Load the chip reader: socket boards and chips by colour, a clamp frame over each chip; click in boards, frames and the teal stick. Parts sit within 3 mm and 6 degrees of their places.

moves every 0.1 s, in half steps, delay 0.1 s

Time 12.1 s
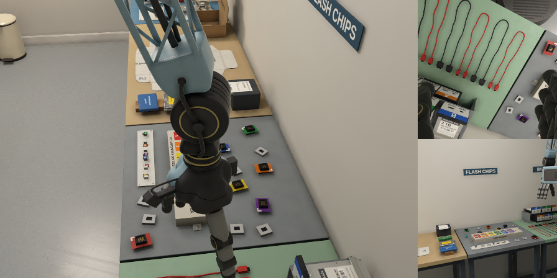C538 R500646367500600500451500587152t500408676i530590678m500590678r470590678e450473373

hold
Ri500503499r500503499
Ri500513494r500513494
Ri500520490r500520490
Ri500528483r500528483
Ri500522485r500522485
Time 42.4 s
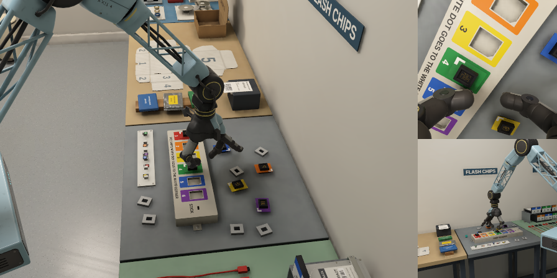C538 R504706485500600499567501574033t500471657i530619662m500526659r470618663e432557446

R558498507502406500500t500500501i500506495m500501501r500507494
R560498507502406500500r500504497
R560496507500406500500i500505496r500504496
R560498507500406500500
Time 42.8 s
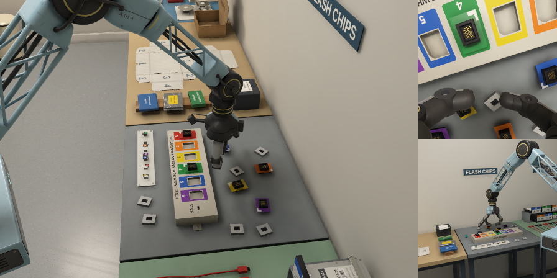C538 R514706486500600499514501599032t500471658i530622659m500527660r470622659e440561441

R560500507502408500500r500502498
R558502507502408500500
R560504507502406498500
R558504507502406498500
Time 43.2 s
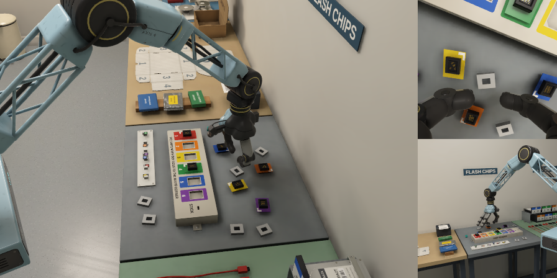C538 R527705488499600499449500586033t500471658i530625657m500527660r470625657e452568434

R558504505502408500500
R558506505500412500500
R554510508500416498500
R550512510502420498500
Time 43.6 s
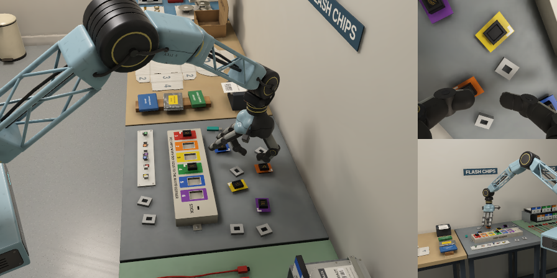C538 R541707489499600499404500528033t500471658i530625657m500527660r470625657e464580426

R540512506502436500500
R528516503500456500500
R512512503500476498500
hold
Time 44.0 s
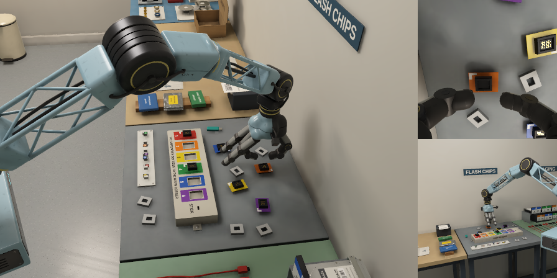C538 R548709490499600500401499489033t500471658i530625657m500527660r470625657e469587425

R500500498
hold
hold
hold
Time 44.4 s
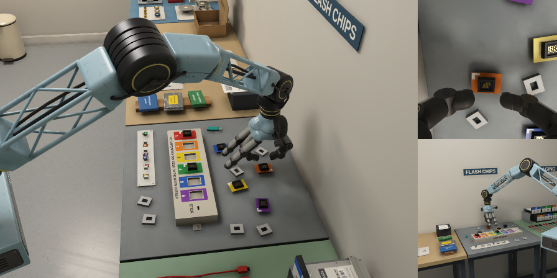C538 R548710490500600500401500486033t500471658i530625657m500527660r470625657e470588424

R500514500
R500528500500498502500
R500538500
R502532500t500502499m500498500
R500522500t500505499m500495500
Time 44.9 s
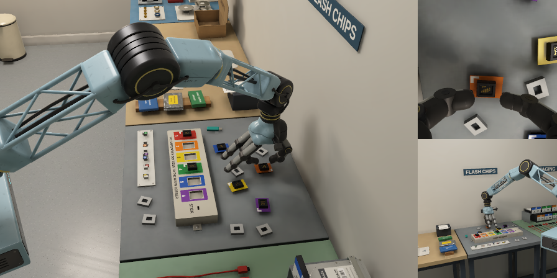C538 R548715490499600500401499485033t500471658i530625657m500527660r470625657e471591425

R500512500t500505500
Rt500504500m500495500
Rt500503500m500495500
Rt500503500m500495500
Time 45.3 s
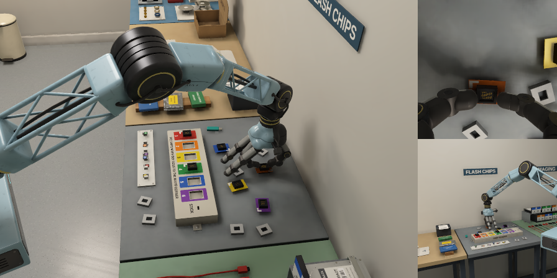C538 R548718490499600500401499485023t500475658i530625657m500522660r470625657e472592425

Rt500499499m500499499
Rt500501498i500496503m500496498r500496504
Ri500493506r500493506
R498496500500502500500t500503499i500493506m500496499r500493506
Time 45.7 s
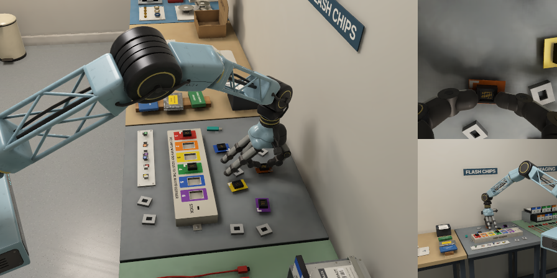C538 R548718490499600500401499485022t500475658i530623659m500520660r470623658e472592425

R494478500500508500500i500492506r500493505
R488460505500518500500i500492506r500493505e476464507
R468456511500544500500i500492505m500495498r500493505
R451464518500570500500i500493505r500492505
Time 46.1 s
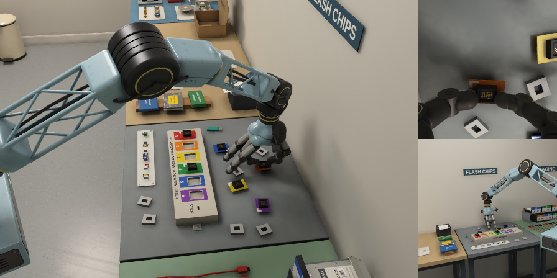C538 R547714490500600500400500491022t500475658i530614665m500521661r470615665e470589426

R441476521498586500500i500494504
R439482521500588500500
R439488521500588500500r500497502
R441488519500588502500
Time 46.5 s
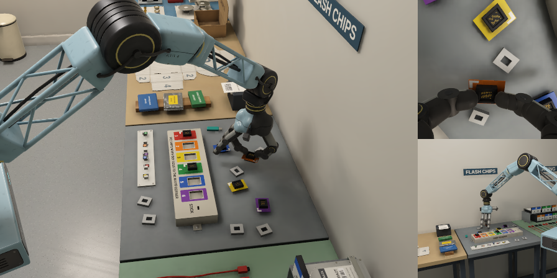C538 R535708495500600500415500552022t500475658i530607670m500520660r470607670e458575434

R439490521500588502500
R437492523500590502500
R435492523498592500500
R437494521498592500500
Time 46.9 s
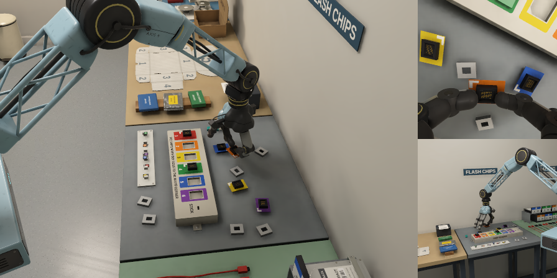C538 R522706500500600501464499593022t500475658i530606671m500520660r470605671e447568443

R437496521500592500500
R437496521500592500500
R435498523500592502500
R437498525500590502500
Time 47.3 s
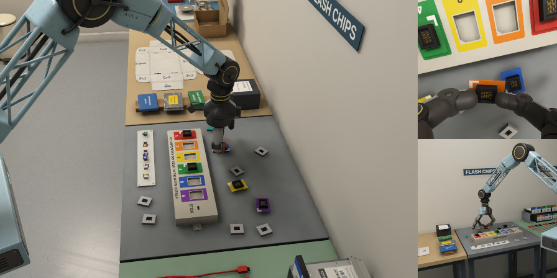C538 R511705503501600500522500598022t500475658i530606671m500520660r470605671e438563449

R437500521498590500500e436486549
R437500521498592500500e432486549
R439500523500588500500e436490545
R445502519500582500500e444494539
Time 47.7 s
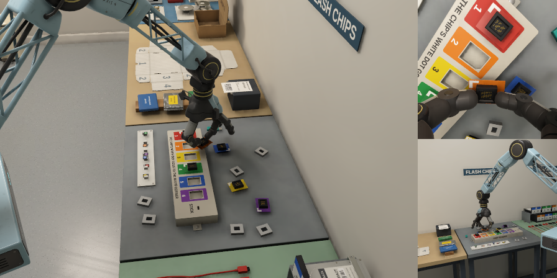C538 R497705508501600500577500564022t500475658i530606671m500520660r470605671e425560459

R455506514498566500500
R464508512498550500500
R482506507500528500500
hold
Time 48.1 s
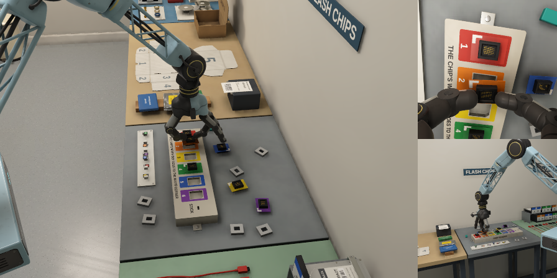C538 R487706512501600499599500516022t500475658i530606671m500520660r470605671e414560466

R500500498500502500500
hold
hold
R500506500504500500500
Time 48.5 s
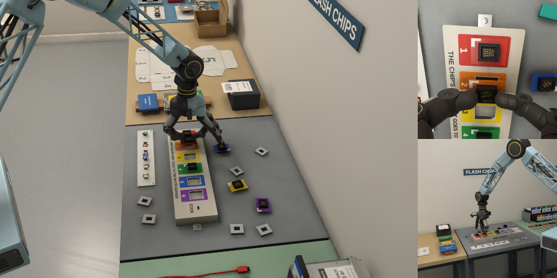C538 R487706512501600499599499514022t500475658i530606671m500520660r470605671e414560466

R500514500506500500500t500502499i500499500m500496498
R502514498t500501500m500499500
R500510500t500499500i500501500m500501500
hold
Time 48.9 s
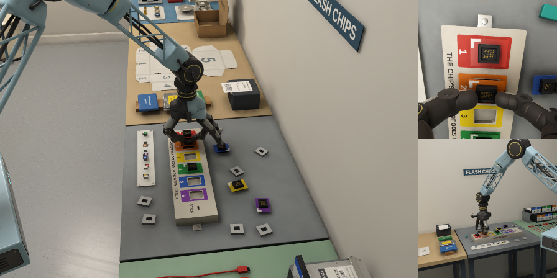C538 R487709512501600502599499514022t500475658i530605671m500520661r470605671e416560466

R500502500t500498500m500502500
Rt500498500i500499500
Rt500496500i500503497m500504500r500505497
Rt500494500i500511492m500507500r500512492
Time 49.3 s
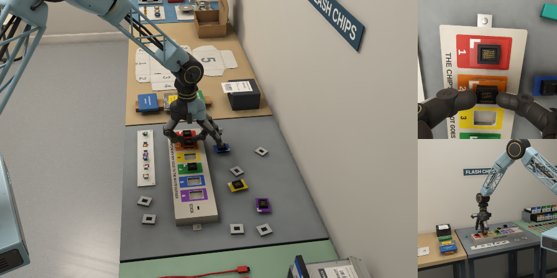C538 R487709512501600502599499514027t500473658i530607670m500523661r470606671e416560466

R500502500498500502500t500496500i500514490r500515490
R500508500i500512491r500513490
R500516500496500500500i500508494r500508493
R500520500498500500500i500505496m500500499r500505496
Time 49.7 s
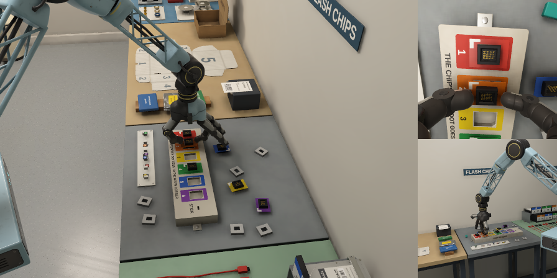C538 R487710512500600501599500514036t500469658i530620661m500529661r470621661e416561467

R500520500
R500524500i500501499
R498528500
R498526500i500501499m500501503
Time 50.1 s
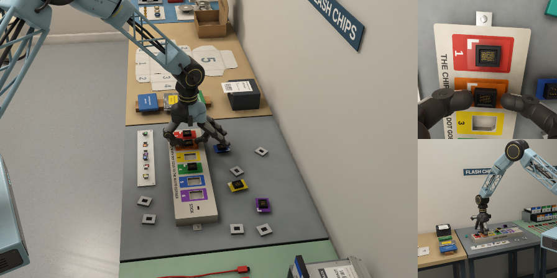C538 R487713512500600500599500514035t500469657i530624658m500527657r470624657e417563468

Rt500501501i500499500m500500502
Rt500502501i500495504m500498501r500496503
Ri500493506r500494505
R498512500i500493505r500494505
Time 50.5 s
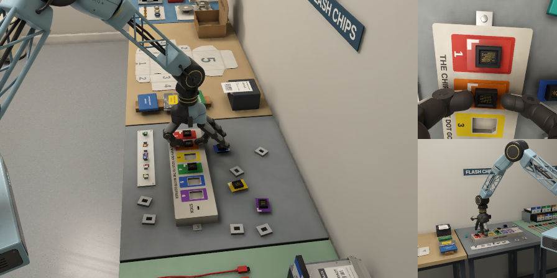C538 R487713512500600500599500514035t500470656i530620660m500528657r470621660e418563468

R500490498t500500501i500498502m500500502r500498502
R508468490500494500500t500498502i500504497m500503503r500503498
R538458460500472498500t500496501i500508494m500505502r500506495
R569466425500450500500t500501501i500506495m500499501
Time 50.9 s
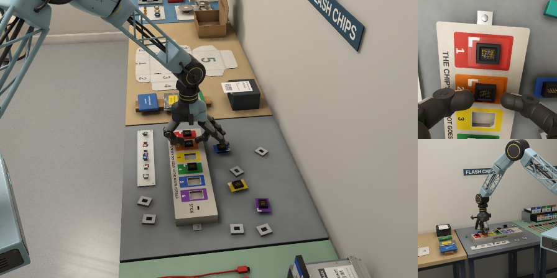C538 R488710511500600500598500518036t500469657i530620661m500529660r470621660e417562467

R588482406500438500500t500503500i500502498m500497499r500502498
R590490404500436500500t500503500i500501499m500499500r500502498
R588492406500436500500t500501500m500499500r500501499
R588494406500436500500t500502499i500500499m500497499r500497502
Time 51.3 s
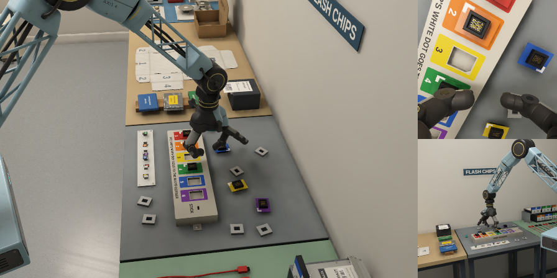C538 R505706492500600500581500558034t500471657i530622659m500528660r470624658e428559453

R590498404500434500500t500499500i500502498m500499500r500500499
R588502404500434500500t500501500i500500499m500496499r500497503e561516433
R588504406500436500500t500499501i500503497m500501501r500503498e561520433
R588506408500436500500e561522431
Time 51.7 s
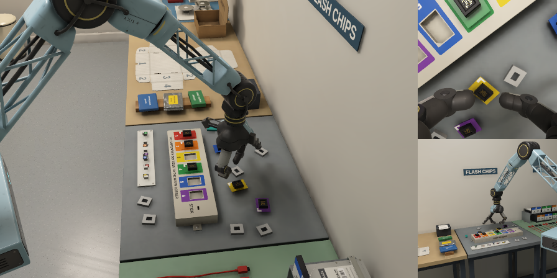C538 R524706472500600500546500589031t500471657i530619662m500525659r470623658e442561439

R584506410500440500500i500506495e557526431
R574512419500446500500e551528440
R557516439500458498500e540526454
R538518460500472498500e529522469
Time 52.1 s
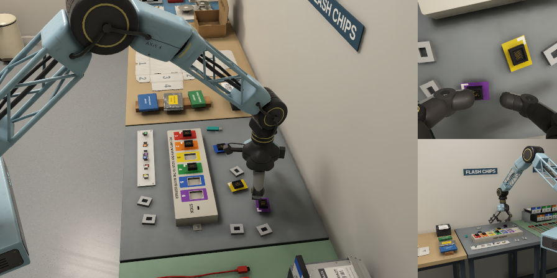C538 R540707455499600500506500600033t500471658i530623659m500527660r470625657e454566425

R517514481500486498500e515514485
Re504504498
R500500500500500500500
hold
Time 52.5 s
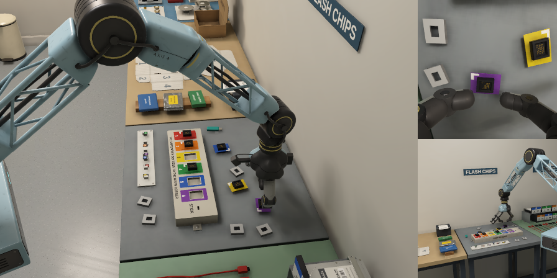C538 R544710451500600500496500600033t500471658i530624657m500527660r470625657e458569420

hold
R500514498
R500528496500502500500
R500538496
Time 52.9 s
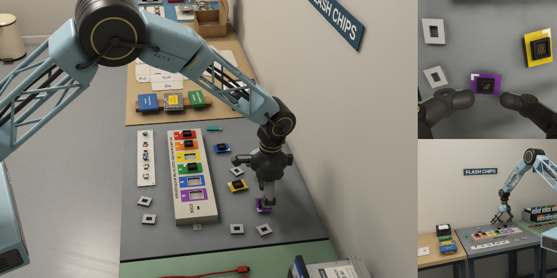C538 R544711451500600500497500600033t500471658i530624657m500527660r470625657e458570420

R500534498t500502500m500498500
R500522500t500506500m500495500
R500510500
R500502500m500495500
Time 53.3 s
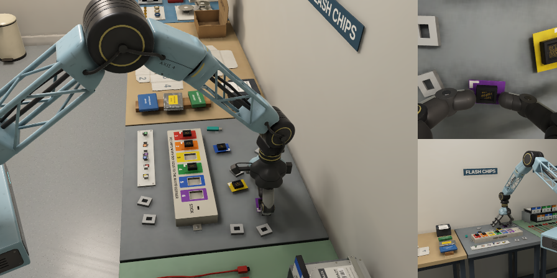C538 R544717450500600500497500600027t500474658i530624657m500524660r470625657e461573421

Rt500503500m500495500
Rm500495500
Rt500499499m500498499
Rt500500498i500497503m500497498r500497503
Rt500501498i500494505r500493506
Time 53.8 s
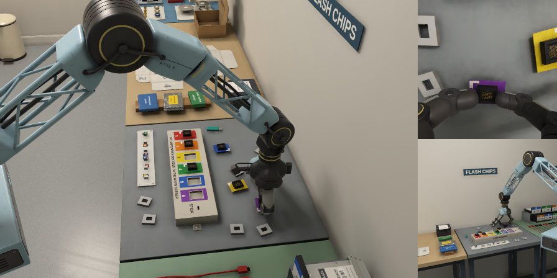C538 R544718450500600500497500600022t500475658i530624657m500520660r470625657e461573421

R500496500500502500500t500503498i500493506m500496498r500492507
R496478500500504500500i500494505r500493505
R488458501500510500500i500494505r500495504
R460450504500534500500t500503499i500496503r500496503
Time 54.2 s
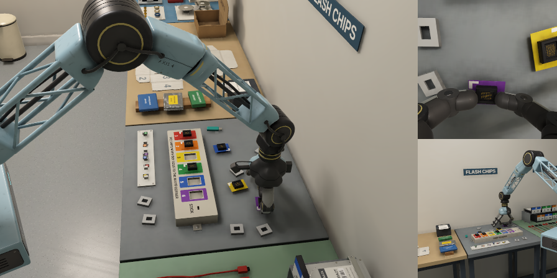C538 R543713450500600500501500600022t500475658i530616664m500520660r470615665e459571421

R430456507500558500500r500495504
R412468510500572500500r500497502
R410478508500574500500
R412488506500574502500r500501499
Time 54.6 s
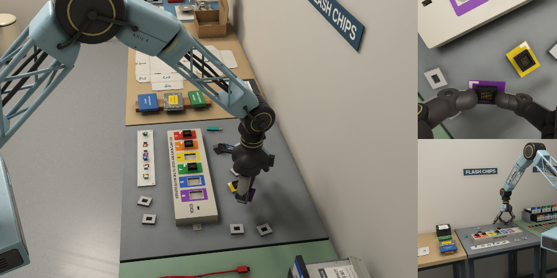C538 R529707452500600500540500592022t500475658i530611668m500520660r470611668e449561425

R410490508500574502500r500499500
R410494508500576502500r500498501e436464539
R410496508500576502500r500496502
R416500508500570502500r500495503
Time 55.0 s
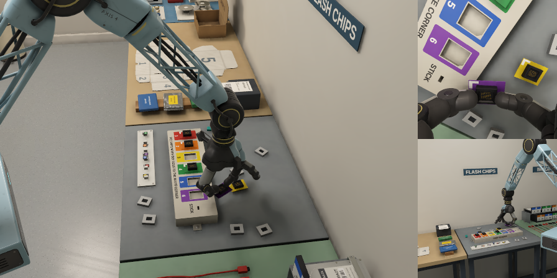C538 R511705453501600501582499557022t500475658i530611668m500520660r470610668e436552431

R424502505498564502500
R440504505498550502500
R458508504500534500500
R480506501500518500500
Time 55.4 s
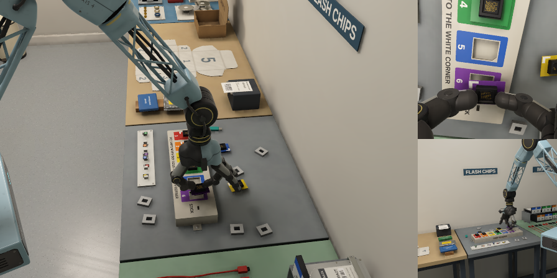C538 R496706455500600500598500519022t500475658i530611668m500520660r470606671e425548437

hold
hold
hold
R500508500502500502500
